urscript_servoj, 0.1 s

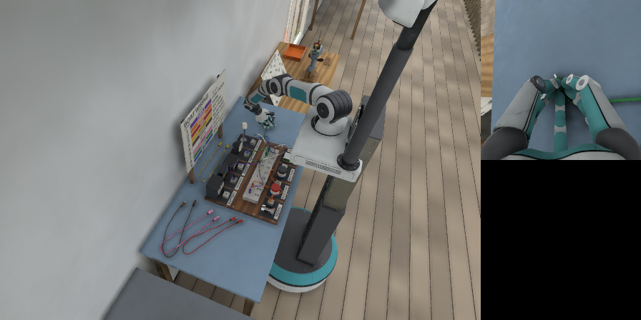R joints 37 101 42 -41 63 -38, 409 -445 820, -56 -30 -77, 67 37 -64, 13, tips 0 -13 147, 14 -5 147, 10 11 147, -10 11 147, -14 -4 147. Torso joints 954. Base. Camera 84 1070 2196, 22 -62 -76, -93 -37 4
servoj([0.6448, 1.7628, 0.7378, -0.7127, 1.0949, -0.6596])
rq_move(235)
set_thumb([0.000, -0.013, 0.147])
set_index([0.014, -0.005, 0.147])
set_middle([0.010, 0.011, 0.147])
set_ring([-0.010, 0.011, 0.147])
set_little([-0.014, -0.004, 0.147])
set_torso([0.954])
set_base([0.000, 0.000, 0.0000])

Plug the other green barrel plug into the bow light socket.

servoj([0.6434, 1.7673, 0.7303, -0.7118, 1.0984, -0.6607])
rq_move(240)
set_thumb([0.000, -0.011, 0.146])
set_index([0.011, -0.004, 0.145])
set_middle([0.006, 0.009, 0.145])
set_ring([-0.007, 0.010, 0.145])
set_little([-0.011, -0.003, 0.145])
set_base([0.000, 0.000, -0.0001])
